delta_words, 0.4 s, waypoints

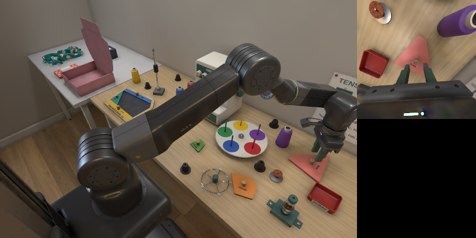R 492 640 499, 0 100 0, 19 0 98, 36. Base. Camera 709, -3 66 75, 100 5 0

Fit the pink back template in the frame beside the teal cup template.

R down 40 away 1 B500500500
